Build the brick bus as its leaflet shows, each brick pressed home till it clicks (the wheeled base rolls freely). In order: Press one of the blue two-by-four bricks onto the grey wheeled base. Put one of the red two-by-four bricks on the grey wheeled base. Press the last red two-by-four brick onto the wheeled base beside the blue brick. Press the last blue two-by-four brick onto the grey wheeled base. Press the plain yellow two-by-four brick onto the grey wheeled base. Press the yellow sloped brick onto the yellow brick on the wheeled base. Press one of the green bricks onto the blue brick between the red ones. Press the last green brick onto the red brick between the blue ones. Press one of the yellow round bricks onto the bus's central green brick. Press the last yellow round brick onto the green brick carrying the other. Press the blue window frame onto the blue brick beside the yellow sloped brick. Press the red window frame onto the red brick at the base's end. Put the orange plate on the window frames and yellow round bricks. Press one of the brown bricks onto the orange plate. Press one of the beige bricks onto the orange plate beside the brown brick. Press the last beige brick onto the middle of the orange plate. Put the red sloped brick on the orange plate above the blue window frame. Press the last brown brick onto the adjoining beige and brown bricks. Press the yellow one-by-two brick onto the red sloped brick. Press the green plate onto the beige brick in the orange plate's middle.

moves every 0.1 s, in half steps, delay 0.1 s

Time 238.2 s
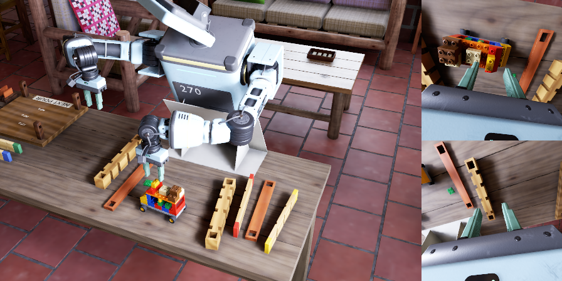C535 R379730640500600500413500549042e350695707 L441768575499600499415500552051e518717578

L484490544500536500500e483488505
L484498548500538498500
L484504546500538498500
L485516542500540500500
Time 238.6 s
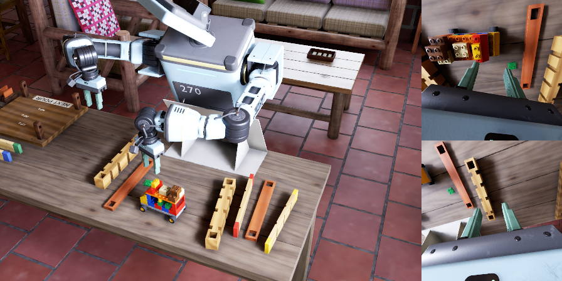C535 R379730640500600500413500549042e350695708 L438766584500600499431501572051e515714579

L487526538500540500500
L488534533502538500500
L489540531500540500500
L489544529500540500500
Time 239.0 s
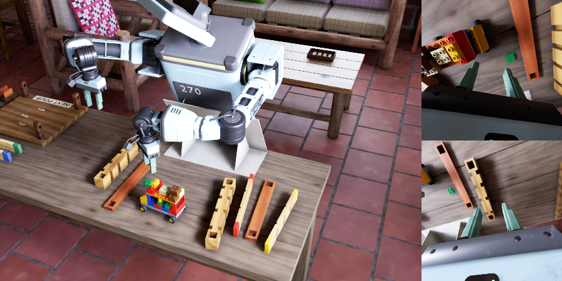C535 R379730640500600500413500549042e350695708 L436770591500600500451500587051e512717581

L491544529500538500500
L491544527500538500500
L491544527500540500500e486512510
L491544527500540500500
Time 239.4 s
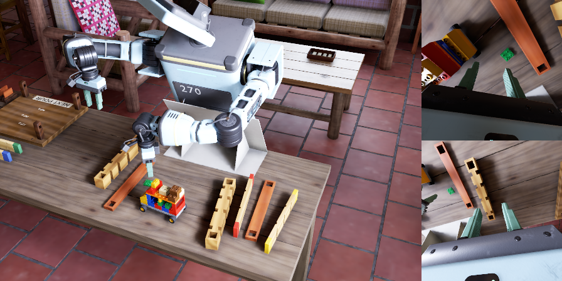C535 R379730640500600500413500549042e350695708 L433780597500600500479500598051e509722583

L489544527500538500500
L489544529500538500500
L489544527500538500500
L492540525500536500500
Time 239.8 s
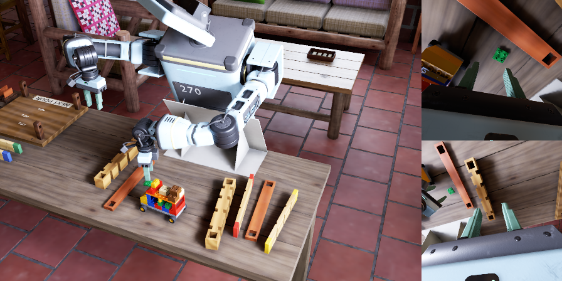C535 R379730640500600500413500549042e350695707 L431790604500600500512500599051e506725586

L494536521500530500500
L493524515500522500500
L496516510500514500500
L499512506500508500500
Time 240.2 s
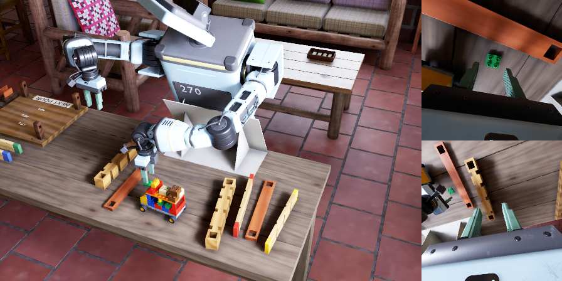C535 R379730640500600500413500549042e350695707 L430797608500600500531500595051e503729589

L500510502
hold
hold
hold
L496514501500496500500
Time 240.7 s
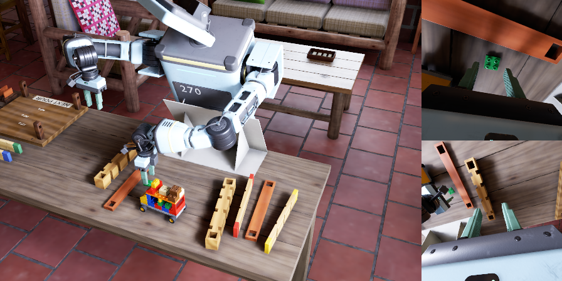C535 R379730640500600500413500549042e350695708 L430799609500600500534500594051e503730590

L494526501500494502500
L496530501
L498526500500498500500
L500516500
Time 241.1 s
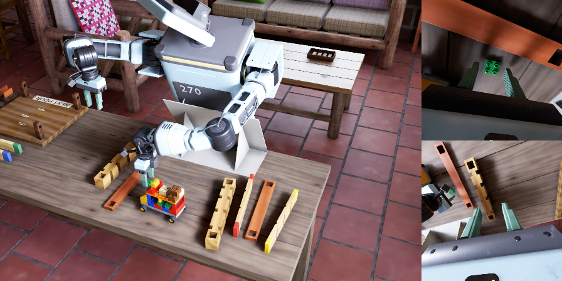C535 R379730640500600500413500549042e350695708 L429803609500600500531500595051e502732591

hold
hold
L500500500500500500460
L500500500500500500460
L500500500500500500460
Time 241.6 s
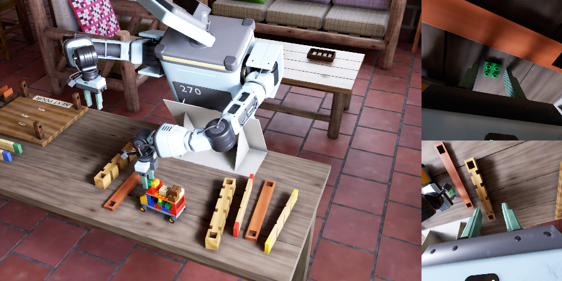C535 R379730640500600500413500549042e350695708 L429805609500600500531500595050e502734592

L500500500500500500465
hold
hold
L502494500
L504484499
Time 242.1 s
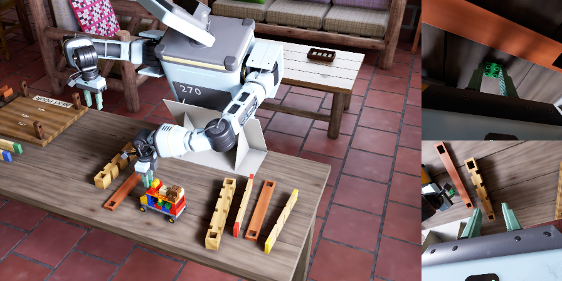C535 R379730640500600500413500549042e350695708 L429805609500600500531500595031e502734592

L511466494500502500500e511476482
L524448488500504500500
L538432482500504500500
L547418474500506500500
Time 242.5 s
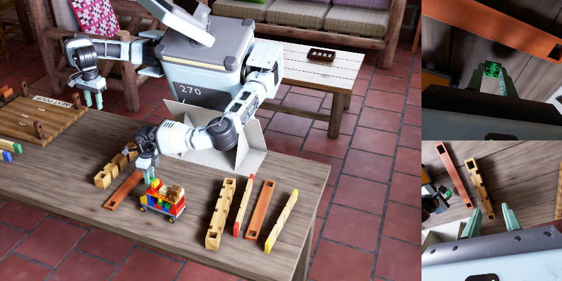C535 R379730640500600500413500549042e350696707 L431798608500600500532500595031e505729588

L552412466500508500500
L553410460500508498500
L549416452500508498500e552446468
L544422443500508498500
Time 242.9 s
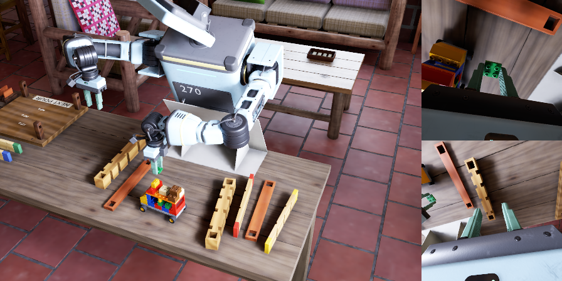C535 R379730640500600500413500549042e350696707 L442780601499600500537500593031e516720579

L536440429500508500500
L531464416500510500500
L519492410500508500500
L507516412500506500500
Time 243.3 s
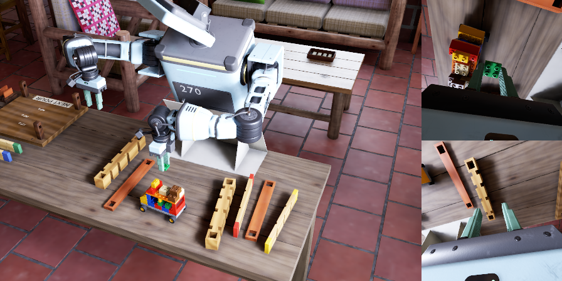C535 R379730640500600500413500549042e350696707 L450767586499600500543500590031e526712575

L501530425498506500500
L497530445498506500500
L497522469
L498514487
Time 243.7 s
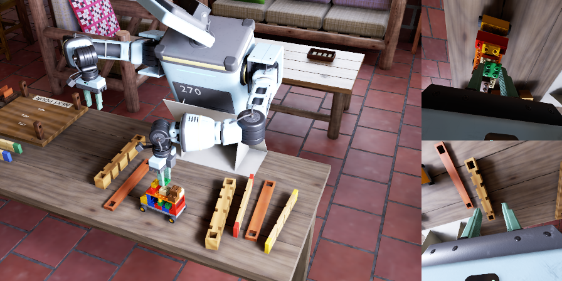C535 R379730640500600500413500549042e350696707 L451771570500600500547500588031e528714574

L498508498
hold
hold
hold
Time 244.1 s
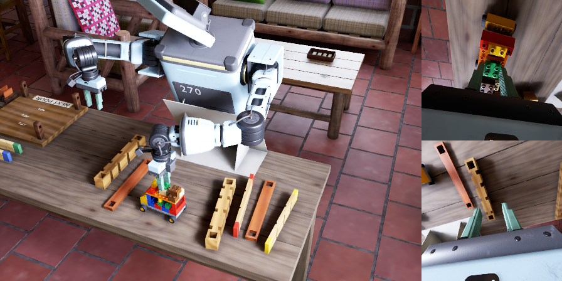C535 R379730640500600500413500549042e350696707 L451773568500600500547500588031e527715575

L502504500
L502510498500500498500
L500510498
L498508500e496496501
L500512502
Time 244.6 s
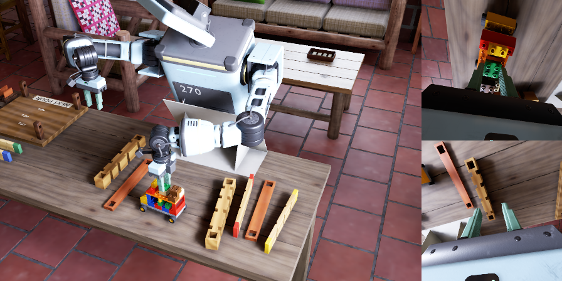C535 R379730640500600500413500549042e350696707 L451775568501600500547500588031e527716575

L502516502
L504524501502500498500
L506530501
L504530503
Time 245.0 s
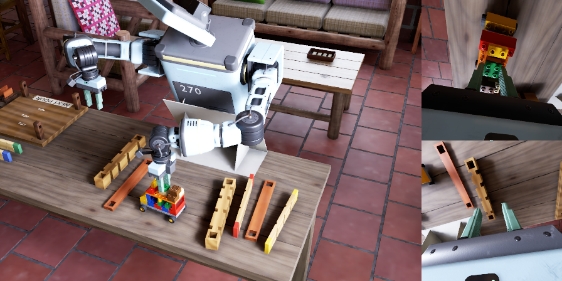C535 R380730641500600500413500549042e350695708 L451776568500600500547500588031e527715575

L506534503
hold
hold
L504518501
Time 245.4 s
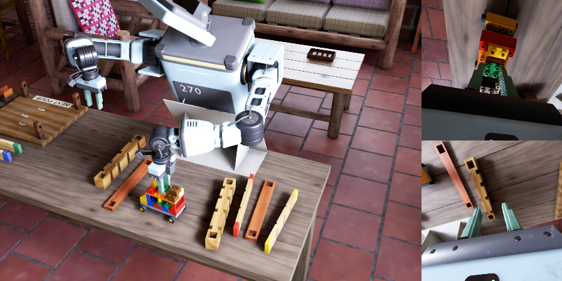C535 R380730641500600500413500549042e350695708 L450776568500600500548500588031e527716575

L500506500500500500511
L500502500
hold
hold
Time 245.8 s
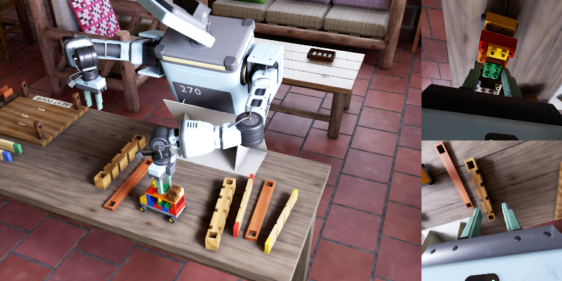C535 R379730640500600500413500549042e350696707 L450777568500600500548500588042e527716575

L500498502500500500540
L500494500500500500540
L500486500500500500540
L507472505500500500540
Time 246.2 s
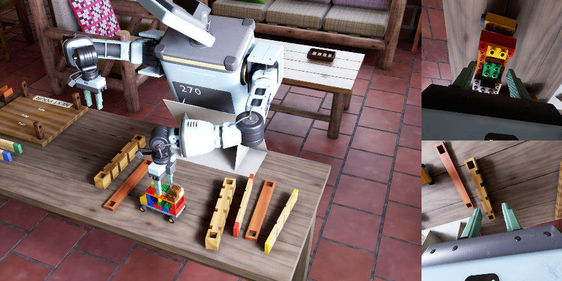C535 R379730640500600500413500549042e350695708 L450776569500600500548500588070e527716575

L518462513
L535450522
L550444531e549468488
L564442543e561466488
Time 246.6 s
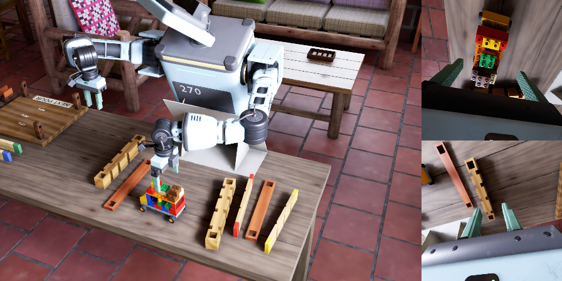C535 R379730640500600500413500549042e350695708 L454768571500600500547501588110e531712574

L573442549
L571446549502500498500
L562452541
L546466530
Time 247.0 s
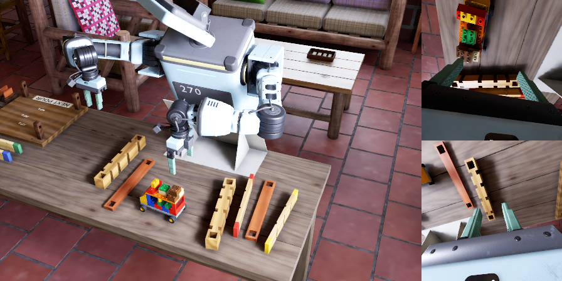C535 R379730640500600500413500549042e350696707 L468756581499600500547501588110e545706572

L529480519
L512492510
hold
L500500500
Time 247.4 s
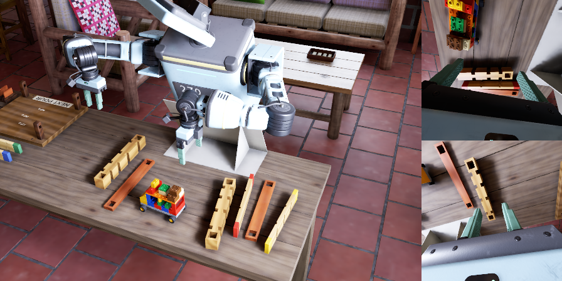C535 R379730640500600500413500549042e350696707 L475750585500600500547500588110e551704572

hold
hold
hold
hold
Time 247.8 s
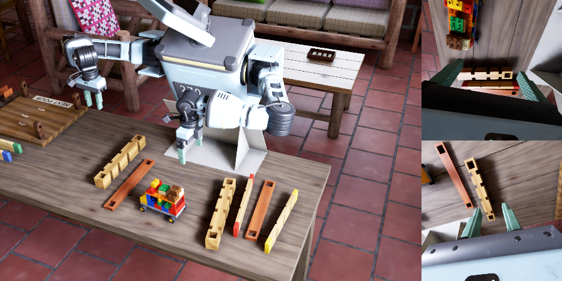C535 R379730640500600500413500549042e350696707 L475750585500600500547500588110e551704571

hold
hold
hold
hold
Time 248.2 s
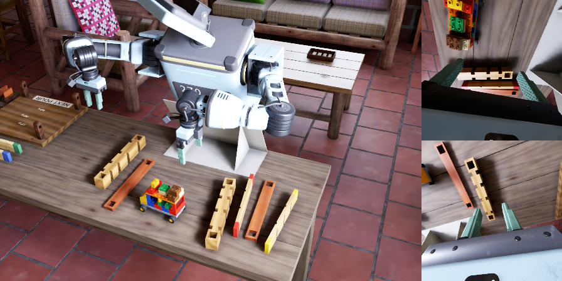C535 R379730640500600500413500549042e350696707 L475750585500600500547500588110e551704572

done
